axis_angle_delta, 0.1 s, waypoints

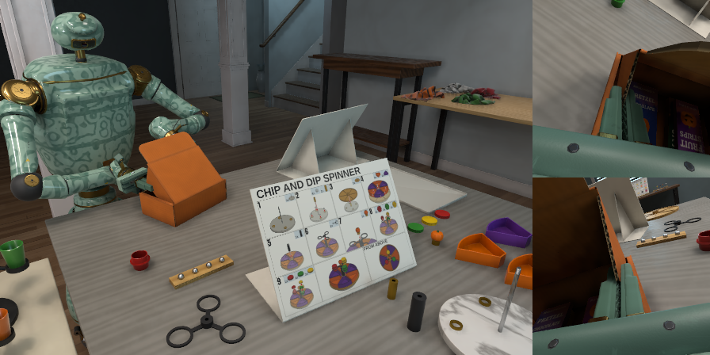R 512 -89 108, 100 -10 0, -10 -99 -8, 2. L 513 130 130, 87 0 -49, 5 -100 8, 2. Base. Camera 1459 -819 617, -51 77 -39, 83 55 -1

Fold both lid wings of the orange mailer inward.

right position: 0.0 -0.2 -0.1; rotation: 0.17 0.94 -0.31 0.5; gripper: 0.0
left position: -0.2 0.0 0.0; rotation: 0.07 0.99 -0.11 0.6; gripper: 0.0
base: 0.0 0.0 0.0
